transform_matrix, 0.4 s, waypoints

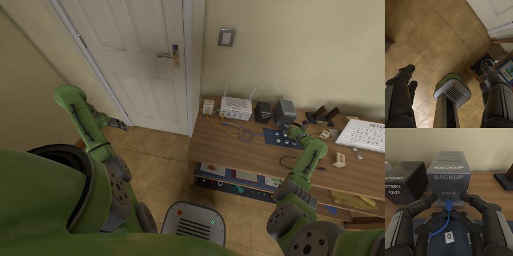R 736 -461 56, 90 7 -44, 8 -100 0, 42, tips 18 -29 146, 18 29 147, -18 9 147, -18 -10 147. L 366 509 164, 8 0 -100, 70 -71 5, 126, tips 18 74 147, 18 -74 147, -18 -74 147, -18 74 147. Base. Camera 103 17 707, 58 14 -80, 23 -97 0
right matrix: 0.439 0.076 0.895 0.736 0.031 -0.997 0.069 -0.461 0.898 -0.003 -0.441 0.056; gripper: 0.042; thumb: 0.018 -0.029 0.146; index: 0.018 0.029 0.147; middle: -0.018 0.009 0.147; ring: -0.018 -0.010 0.147
left matrix: 0.709 0.701 0.076 0.366 0.703 -0.711 0.000 0.509 0.054 0.053 -0.997 0.164; gripper: 0.126; thumb: 0.018 0.074 0.147; index: 0.018 -0.074 0.147; middle: -0.018 -0.074 0.147; ring: -0.018 0.074 0.147
base: 0.000 0.000 0.000

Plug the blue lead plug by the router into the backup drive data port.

right matrix: 0.436 0.075 0.897 0.742 0.031 -0.997 0.068 -0.459 0.899 -0.002 -0.437 0.058; gripper: 0.036; thumb: 0.018 -0.026 0.146; index: 0.018 0.026 0.147; middle: -0.018 0.003 0.144; ring: -0.018 -0.002 0.144
left matrix: 0.708 0.702 0.076 0.366 0.704 -0.711 0.000 0.508 0.054 0.053 -0.997 0.164
base: 0.000 0.000 0.001
